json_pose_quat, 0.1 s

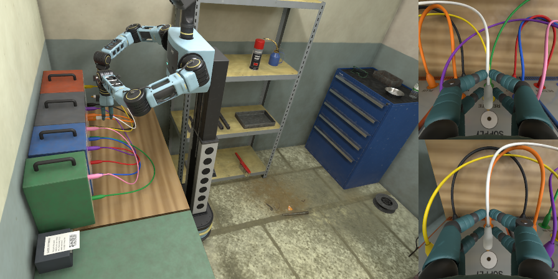R 436 -248 1055, 4 0 -100, -1 100 0, 2, tips 19 -10 130, 19 9 129, -19 13 131, -19 -14 131. L 440 -28 1054, 5 0 -100, 2 100 0, 0, tips 19 7 130, 19 -8 128, -19 -14 131, -19 14 131. Base. Camera 488 1307 1916, -35 -72 -60, -93 35 13
{"right": {"position": [0.436, -0.248, 1.055], "rotation": [0.020, -0.004, 1.000, 0.001], "gripper": 0.002, "thumb": [0.019, -0.010, 0.130], "index": [0.019, 0.009, 0.129], "middle": [-0.019, 0.013, 0.131], "ring": [-0.019, -0.014, 0.131]}, "left": {"position": [0.440, -0.028, 1.054], "rotation": [0.023, 0.010, 1.000, -0.001], "gripper": 0.000, "thumb": [0.019, 0.007, 0.130], "index": [0.019, -0.008, 0.128], "middle": [-0.019, -0.014, 0.131], "ring": [-0.019, 0.014, 0.131]}, "base": [0.000, 0.000, 0.000]}

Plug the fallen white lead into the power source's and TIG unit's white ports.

{"right": {"position": [0.435, -0.246, 1.055], "rotation": [0.021, -0.004, 1.000, 0.002], "gripper": 0.000, "thumb": [0.019, 0.001, 0.124], "index": [0.019, -0.009, 0.120], "middle": [-0.019, -0.009, 0.120], "ring": [-0.019, 0.007, 0.121]}, "left": {"position": [0.440, -0.026, 1.054], "rotation": [0.024, 0.010, 1.000, -0.002], "thumb": [0.019, -0.018, 0.113], "index": [0.019, 0.026, 0.103], "middle": [-0.019, 0.026, 0.102], "ring": [-0.019, -0.027, 0.102]}}
